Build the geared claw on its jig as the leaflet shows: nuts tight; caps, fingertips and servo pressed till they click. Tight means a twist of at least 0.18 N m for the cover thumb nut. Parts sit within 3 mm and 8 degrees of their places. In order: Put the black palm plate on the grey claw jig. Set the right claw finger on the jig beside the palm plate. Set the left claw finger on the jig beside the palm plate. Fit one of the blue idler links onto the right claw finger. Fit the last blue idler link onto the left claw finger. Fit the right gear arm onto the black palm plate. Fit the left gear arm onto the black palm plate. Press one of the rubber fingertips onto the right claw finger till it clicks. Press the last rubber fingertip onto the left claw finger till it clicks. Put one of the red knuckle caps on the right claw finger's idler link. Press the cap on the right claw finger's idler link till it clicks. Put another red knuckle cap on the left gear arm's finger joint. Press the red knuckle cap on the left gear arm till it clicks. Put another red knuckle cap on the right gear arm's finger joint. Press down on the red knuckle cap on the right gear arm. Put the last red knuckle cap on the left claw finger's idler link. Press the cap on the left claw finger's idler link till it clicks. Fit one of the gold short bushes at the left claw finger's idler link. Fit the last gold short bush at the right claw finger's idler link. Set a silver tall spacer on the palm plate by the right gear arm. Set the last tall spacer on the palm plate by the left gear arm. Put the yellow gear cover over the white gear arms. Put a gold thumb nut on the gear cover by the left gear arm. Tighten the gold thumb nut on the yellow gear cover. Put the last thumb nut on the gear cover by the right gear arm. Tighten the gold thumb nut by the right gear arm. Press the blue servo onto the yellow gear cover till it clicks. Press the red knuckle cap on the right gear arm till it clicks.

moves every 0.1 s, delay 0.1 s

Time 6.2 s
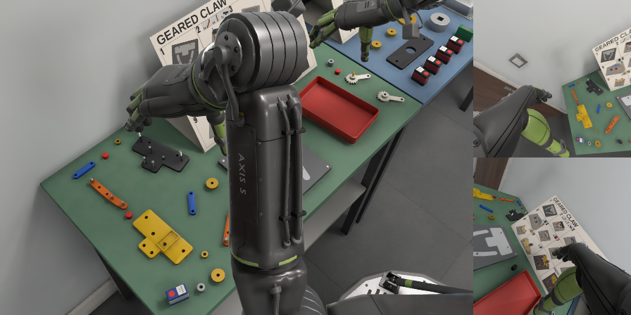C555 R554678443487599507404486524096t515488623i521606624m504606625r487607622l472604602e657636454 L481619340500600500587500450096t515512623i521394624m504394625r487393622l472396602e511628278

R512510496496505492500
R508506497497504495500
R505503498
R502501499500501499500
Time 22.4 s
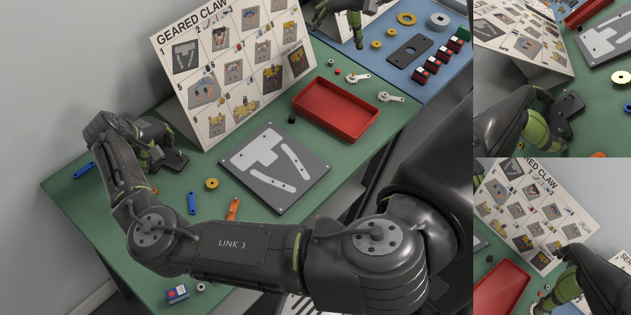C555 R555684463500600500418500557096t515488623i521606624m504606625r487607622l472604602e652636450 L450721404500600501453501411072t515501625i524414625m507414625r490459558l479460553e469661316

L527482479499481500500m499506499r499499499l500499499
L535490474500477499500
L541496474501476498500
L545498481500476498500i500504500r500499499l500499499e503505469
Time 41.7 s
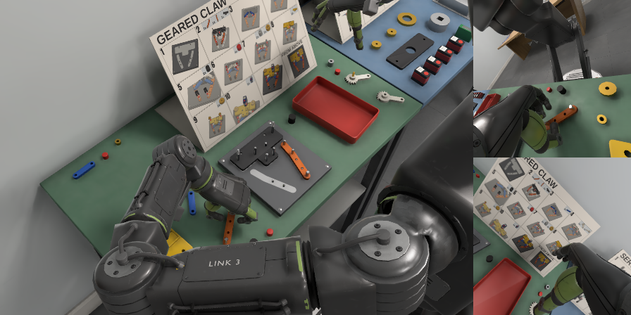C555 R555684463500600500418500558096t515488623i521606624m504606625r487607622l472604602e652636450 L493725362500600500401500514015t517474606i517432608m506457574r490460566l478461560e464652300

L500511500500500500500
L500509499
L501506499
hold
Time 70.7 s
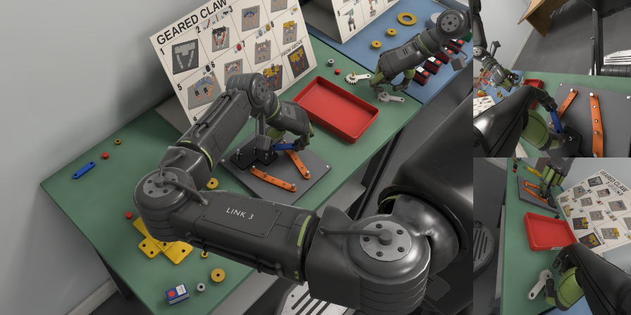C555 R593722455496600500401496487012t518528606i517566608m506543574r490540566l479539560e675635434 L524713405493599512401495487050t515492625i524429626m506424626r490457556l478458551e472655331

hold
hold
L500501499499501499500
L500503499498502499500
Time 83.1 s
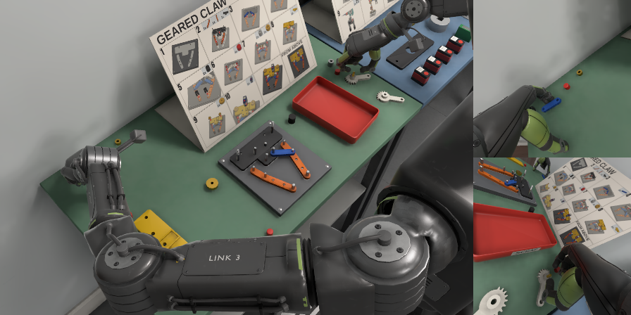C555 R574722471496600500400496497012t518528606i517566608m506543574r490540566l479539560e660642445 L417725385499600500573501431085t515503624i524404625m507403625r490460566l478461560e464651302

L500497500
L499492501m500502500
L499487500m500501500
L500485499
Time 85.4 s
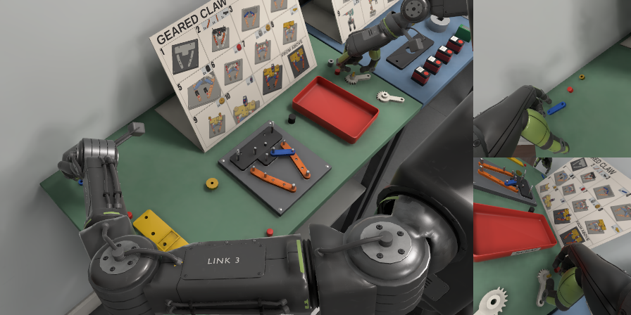C555 R574722471496600500400496497012t518528606i517566608m506543574r490540566l479539560e660642445 L418719385500600500573500431054t515503625i515411624m506456574r490460566l478461560e463648300

Lt500489489i501511485
Lt501488483i502509490
Lt501490486i501509498
Lt501488492i501510500
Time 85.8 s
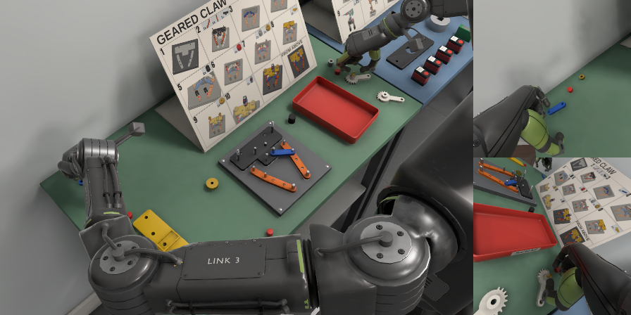C555 R574722471496600500400496497012t518528606i517566608m506543574r490540566l479539560e660642445 L418719385500600500573500431033t516488614i516424608m506456574r490460566l478461560e463648300

Lt501489498i501505500
Li500501499
Lt500495498i501507497m500500498r500500499l500500499
Lt500501499i500502500m501500500r499500500l501500500
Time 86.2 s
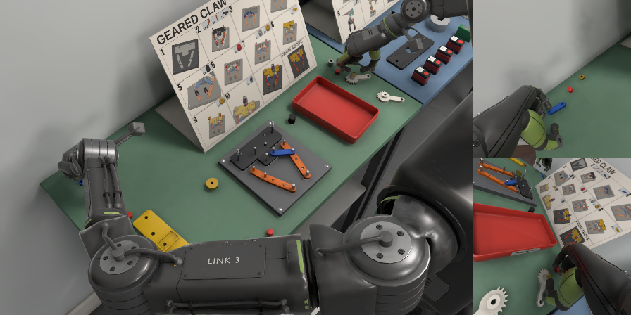C555 R574722471496600500400496497012t518528606i517566608m506543574r490540566l479539560e660642445 L418719385500600500573500431015t517474607i517432607m506456574r490460566l478461560e463648300

Lt500499500i500501501m500500501r500500501
Li500500501m500500501r500500501
Lt501491497i502509496m500500498r500500498l500500499
Lt500498499i500502499m499500500r500500499l499500500
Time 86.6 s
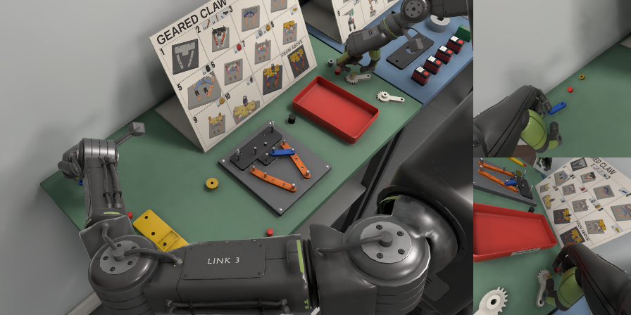C555 R574722471496600500400496497012t518528606i517566608m506543574r490540566l479539560e660642445 L418719385500600500573500431012t517473606i518435607m506457574r490460566l479461560e463648300

Lt500500501i499497501m500500501r500500501l500500501
Lt500503502r500500501l500500501
hold
hold
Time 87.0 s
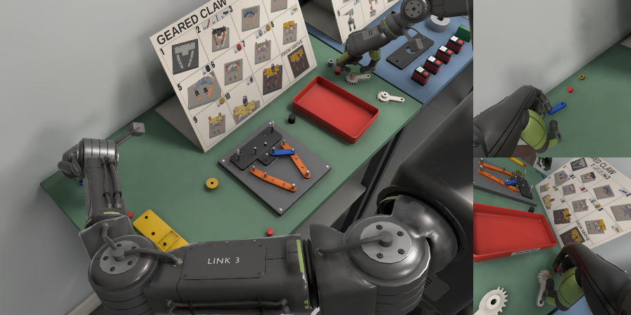C555 R574722471496600500400496497012t518528606i517566608m506543574r490540566l479539560e660642445 L418719385500600500573500431010t517471606i518435607m506457574r490460566l479461560e463648300

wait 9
L500499500
L495501507500502500500
L489503516500505500500
L489509516500505500500e504505524
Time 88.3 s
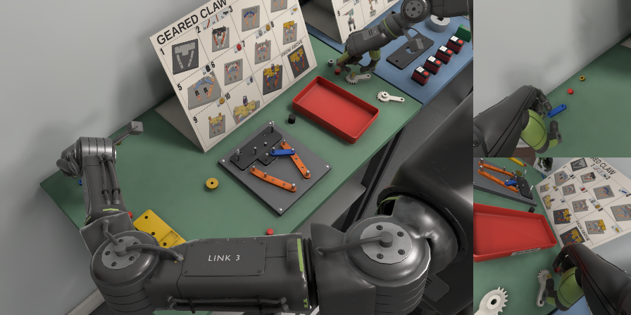C555 R574722471496600500400496497012t518528606i517566608m506543574r490540566l479539560e660642445 L415720389500600500570500429011t517472606i517434608m506457575r490460566l478461560e464649305

L492514511501504500500
L496510505
L499503501
hold
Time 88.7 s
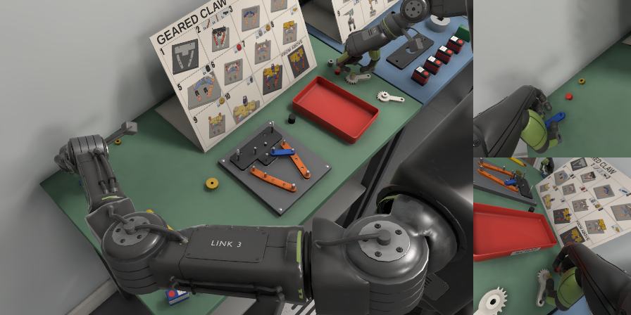C555 R574722471496600500400496497012t518528606i517566608m506543574r490540566l479539560e660642445 L413724392500600500567500426011t517472606i517434608m506457575r490460566l478461560e465652311

hold
L500503498499501500500
L500507498
L500509498
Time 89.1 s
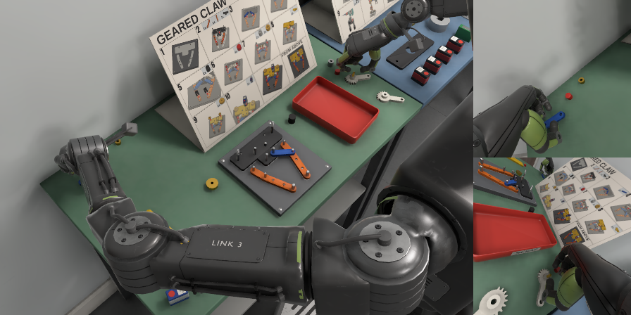C555 R574722471496600500400496497012t518528606i517566608m506543574r490540566l479539560e660642445 L413726392500600499567499426011t517472606i517434608m506457575r490460566l478461560e465653312

L500509498
L501507499
L501505500
hold
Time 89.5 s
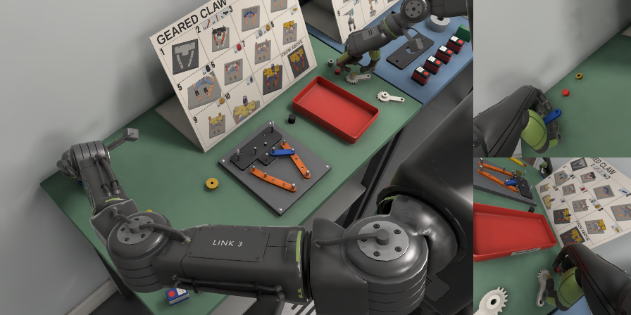C555 R574722471496600500400496497012t518528606i517566608m506543574r490540566l479539560e660642445 L413730392500600499567499425011t517472606i517434608m506457575r490460566l478461560e466655313

L500500499
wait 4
L500500498
Li500499501
hold
hold
L500501498
R500499499 L500502498
hold
hold
Li499499502
L500501498
L500500498
Li499498502
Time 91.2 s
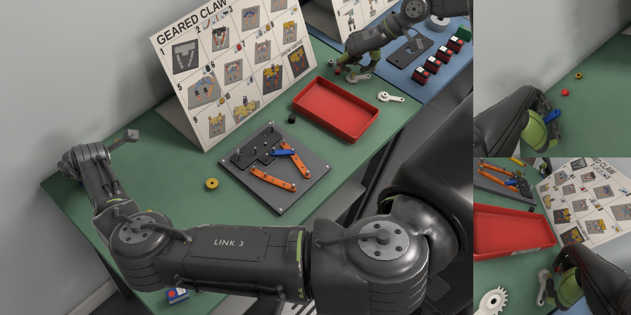C555 R574722471496600500400496497012t518528606i517566608m506543574r490540566l479539560e660642445 L413730392500600500567500425011t517472606i518435608m506457575r490460566l478461560e466655313

L500501498
hold
Lt500495500i500504501
Li501505500
Li501505500
Lt500498500i501505500
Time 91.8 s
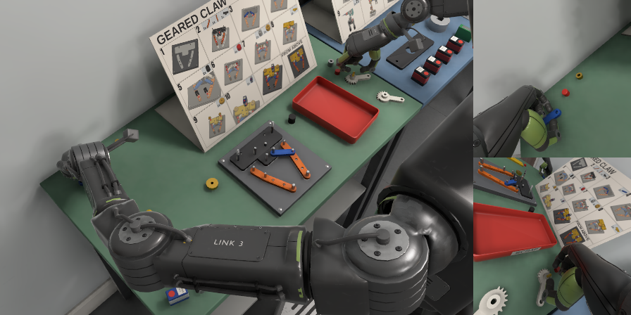C555 R574722471496600500400496497012t518528606i517566608m506543574r490540566l479539560e660642445 L412730392500600500567500426005t518468607i518439608m506457575r490460566l478461560e466655313

Li500505500
Lt500502500i500501500
Lt500499498i500501498m500500498r500500499l501500498
Lt501497497i501503498m500500497r500500497
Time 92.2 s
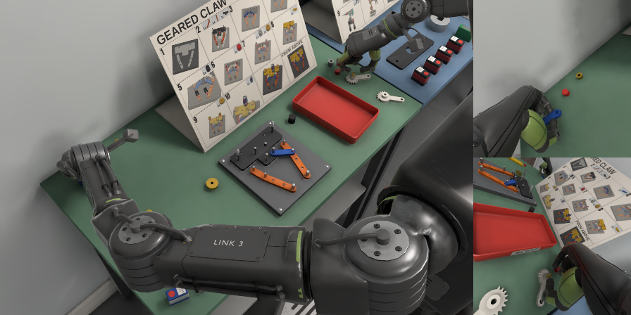C555 R574722471496600500400496497012t518528606i517566608m506543574r490540566l479539560e660642445 L413730392500600500567500426004t517468607i518441608m506457575r490460566l478461560e466655313

Lm500500497l501500497
Lt500497499i500504499m500500497r500500497
Li500504499m500500497r500500497l501500497
Lm500500497r500500497
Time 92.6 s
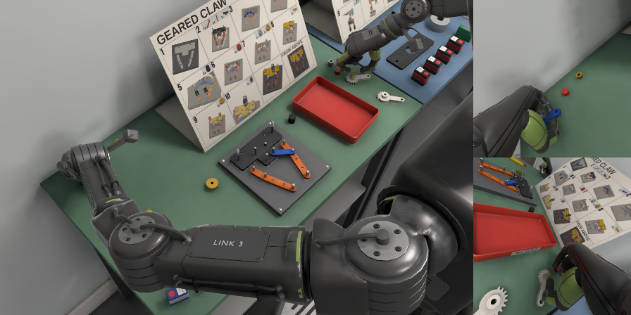C555 R574722471496600500400496497012t518528606i517566608m506543574r490540566l479539560e660642445 L413730392500600500567500426003t518466605i518441607m507456571r490460562l479461557e466655313

Lt500497499i501505499m500500497r500500497l500500498
L501498499m500500497r500500497l500500498
L501488499
L502475499m500500497r500499498l500499498
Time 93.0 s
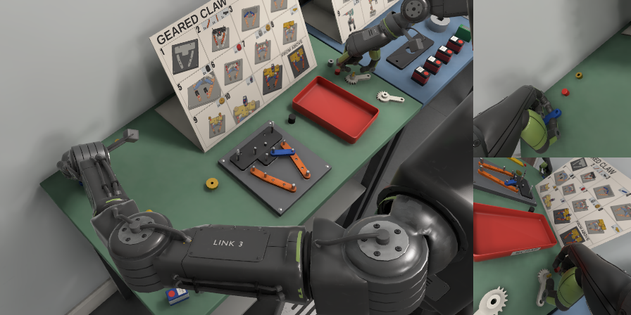C555 R574722471496600500400496497012t518528606i517566608m506543574r490540566l479539560e660642445 L413729392500600499567499426002t518466606i519441608m507456567r490460559l479461554e466655312

L506462500501499500500
L512456500500497500500e494474485
L525462500500494500500m500499498r499499499l500499499
L537473500500491500500
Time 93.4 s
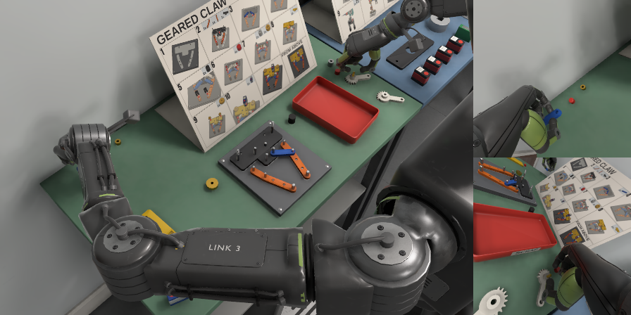C555 R574722471496600500400496497012t518528606i517566608m506543574r490540566l479539560e660642445 L419712392500600500570500429003t518466606i519442608m507456564r490459557l479460552e463645305

L545486501500490500500
L548495501500490499500r500499499l500499499
L550500501500490499500
L550500501500490499500
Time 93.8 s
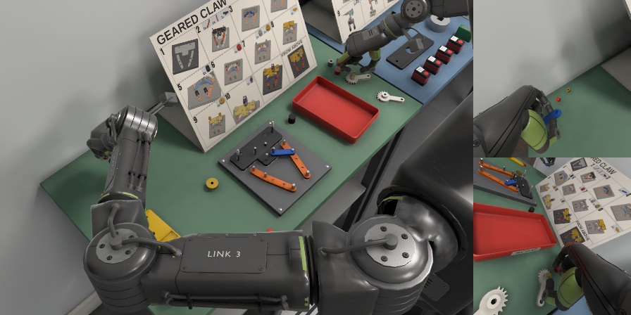C555 R574722471496600500400496497012t518528606i517566608m506543574r490540566l479539560e660642445 L439708393499600500581501441003t518466606i519442608m507455563r490458556l478458551e463643302

L550500501500491499500e501502512
L550499501500490500500e501500516
L550499501500490500500
L551500501499490499500
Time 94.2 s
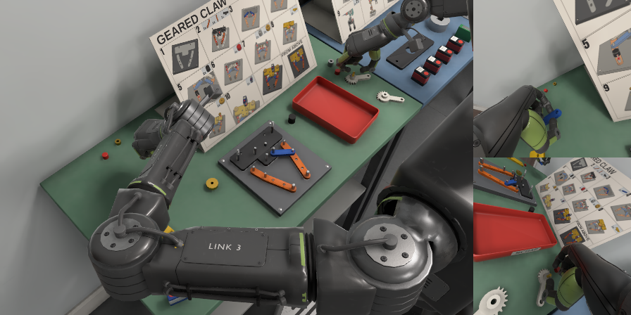C555 R574722471496600500400496497012t518528606i517566608m506543574r490540566l479539560e660642445 L458708394499600501588501452003t518466606i519442608m507455563r490458556l478458551e463644306

L550500501499490499500
L550499501500490500500
L550499500500490500500e511508535
L550499500500491500500
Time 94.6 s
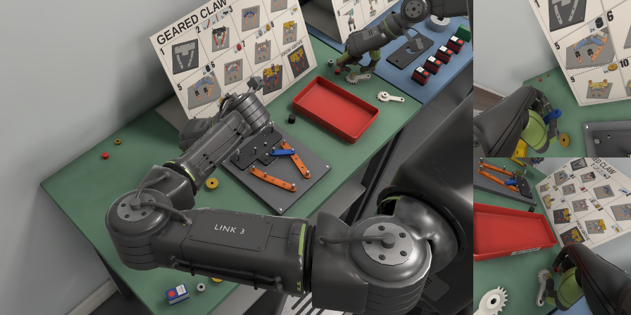C555 R574722471496600500400496497012t518528606i517566608m506543574r490540566l479539560e660642445 L481708395499600501594501466003t518466606i519442608m507455563r490458556l478458551e465648318

L549499501500491500500e517509539
L549501501500490499500e520501543
L547505500499490499500e522491545
L542510500499491500500e524490542
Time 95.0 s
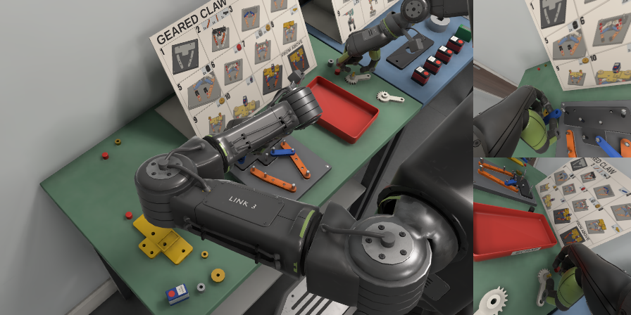C555 R574722471496600500400496497012t518528606i517566608m506543574r490540566l479539560e660642445 L503709396500600502598501480003t518466606i519442608m507455563r490458556l478458551e472650335

L528515500500493500500e520501528
L513517499500496500500e512509513
L504512498e505508504
Le501502501
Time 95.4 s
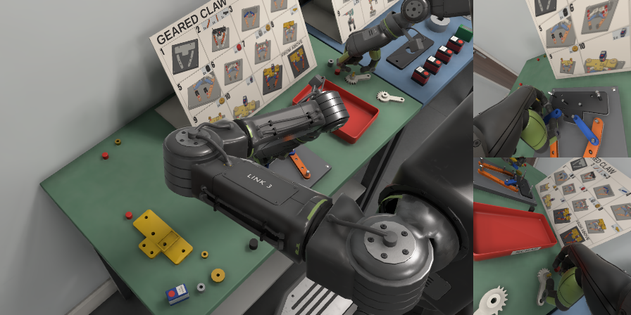C555 R574722471496600500400496497012t518528606i517566608m506543574r490540566l479539560e660642445 L513716396499600501599501489003t518466606i519442608m507455563r490458556l478458551e480650347

hold
hold
hold
hold
L499501499500498502500
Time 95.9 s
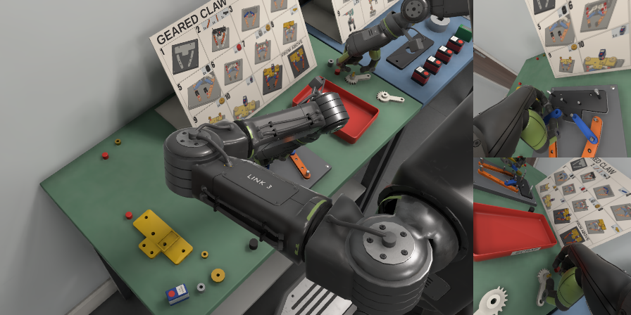C555 R574722471496600500400496497012t518528606i517566608m506543574r490540566l479539560e660642445 L513716396500600501599501489003t518466606i519442608m507455563r490458556l478458551e480651348

L499503499500497503500
L500503499500498502500
L500502499
L500502499
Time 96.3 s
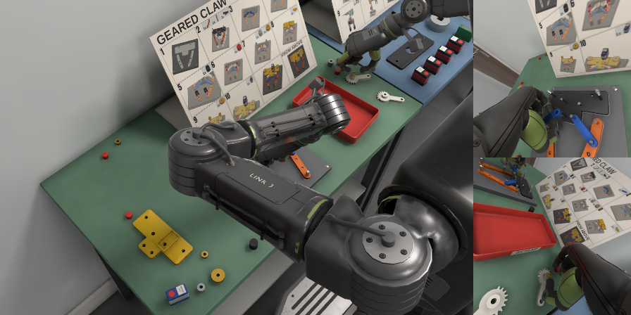C555 R574722471496600500400496497012t518528606i517566608m506543574r490540566l479539560e660642445 L513717396497600501600504492003t518466606i519442608m507455563r490458556l478458551e482652349

L500503499
L500503499
L500503499
hold
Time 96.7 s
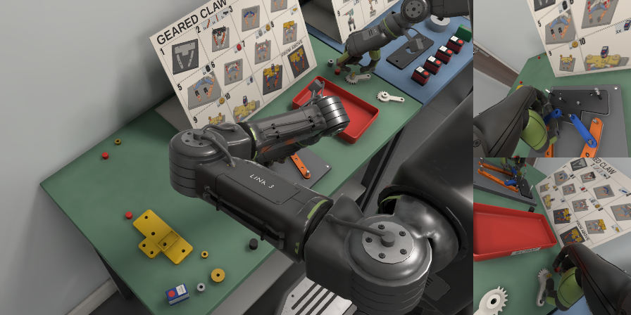C555 R574722471496600500400496497012t518528606i517566608m506543574r490540566l479539560e660642445 L513719396496600501600504492003t518466606i519442608m507455563r490458556l478458551e482653349

hold
hold
L500501499500500501500t500497499i501505497r500499500
L500503499500499502500
L500504499
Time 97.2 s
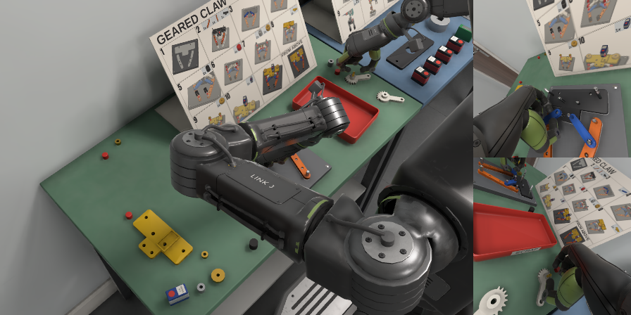C555 R574722471496600500400496497012t518528606i517566608m506543574r490540566l479539560e660642445 L513720396496600501600504492003t518467606i519442608m507455563r490458556l478458551e482653349

L500503499
L500504498
L500506498
L500506499
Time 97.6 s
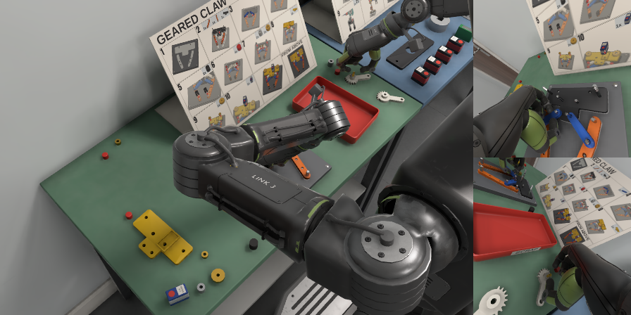C555 R574722471496600500400496497012t518528606i517566608m506543574r490540566l479539560e660642445 L513722396495600500600505493003t518467606i519442608m507455563r490457556l478458551e483655349

L500506499
hold
hold
hold
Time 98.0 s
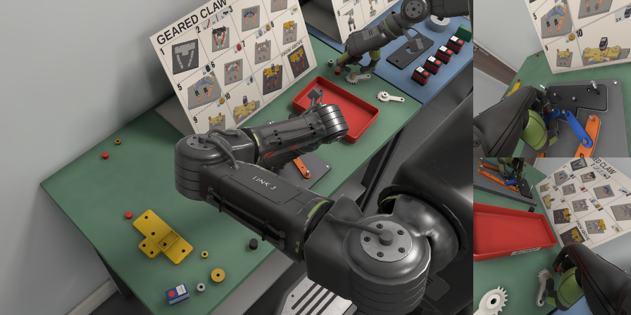C555 R574722471496600500400496497012t518528606i517566608m506543574r490540566l479539560e660642445 L513724396495600500600505493003t518467606i519442608m507455563r490457556l478458551e483656349

L500499499
R500499499 Lt500498499i500504498
R500504500 Lt500499500i500501500
R499509501500499499500 Lt500501500i500499500
R500510500 Lt500503500i500497500
R500509499500500500500 L500497499t500505500i500496500
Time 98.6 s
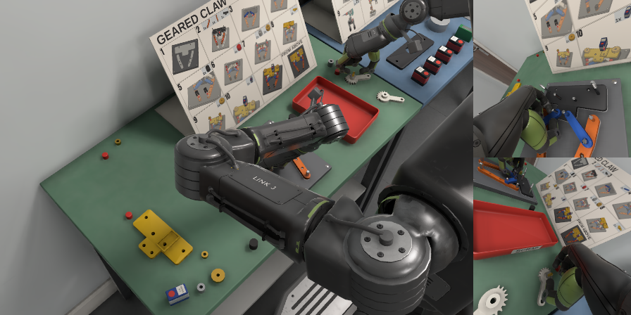C555 R574725472497600500400497496012t518528606i517566608m506543574r490540566l479539560e658643446 L513724396495600501600505493004t518468607i518441608m507455563r490457556l478458551e483656349

R500507499 L500485499i500497500
R500505499 L500475498500502500500t500501500i500497500m500501504r500501502l500501503e495483501
R500502498 L499481491500510499500i499498500m500502507r500502506
L497492484500520499500m500502507r500501505l501502506
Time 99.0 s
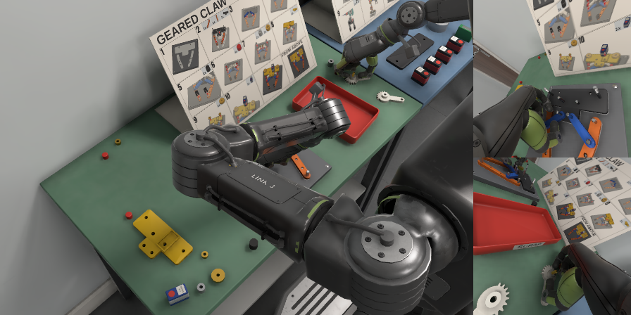C555 R574728472497600500400497497012t518528606i517566608m506543574r490540566l479539560e658644446 L513718396495600501599505489010t518471607i518436608m507456565r490458557l478459552e481651348

L496498478500529499500m500500506r500501503
L495499474500533499500m500499505r500500502l500500503e475480468
L496499472500535499500r500500502l500500502e475477463
L497499473499536498500r500500502l500500502e476476457
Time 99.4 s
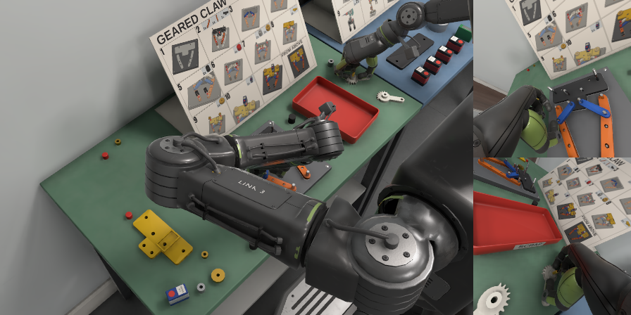C555 R574728472497600500400497497012t518528606i517566608m506543574r490540566l479539560e658644446 L511717387496600503585504447010t518471606i518436608m507457573r490459562l478460557e470643334

L497499473499536498500r500500502
L496499473500536498500r500500502e481489438
R500499499 L497499473500536499500l501500501e485500428
L496498473500536499500r500501501e492501424
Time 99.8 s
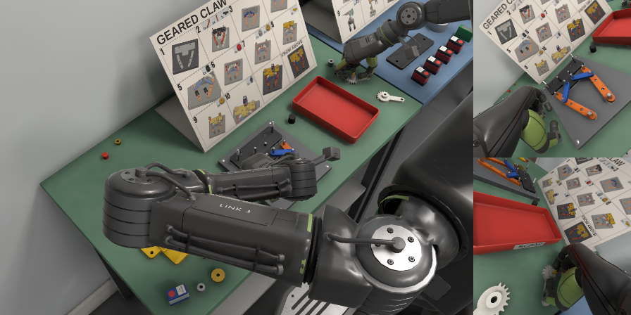C555 R574728472497600500400497497012t518528606i517566608m506543574r490540566l479539560e657644446 L510717377499600502551503414010t518471606i517436608m507457574r490459565l478461559e464637316

L496499473499536499500r500501501e499498429
L495500474499536499500e504493441
Re500502500 L495500475500535499500e506485457
L496499476500533499500e505472480
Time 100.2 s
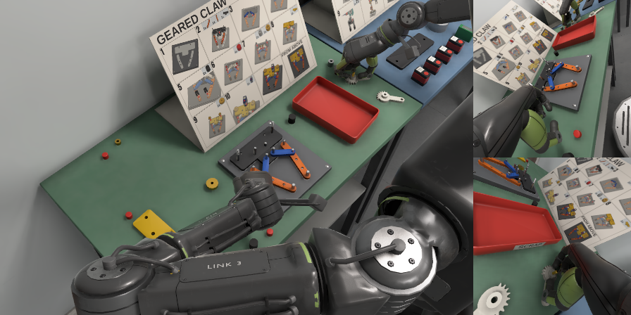C555 R574728472497600500400497497012t518528606i517566608m506543574r490540566l479539560e657645446 L508717363499600501490500400010t518471606i517435608m507457574r490460566l479461560e464634283

L496498481500527499500e502466497
L495499487500520499500e502478502
L495500489499516500500e502492498
L496500488499515501500e502498494
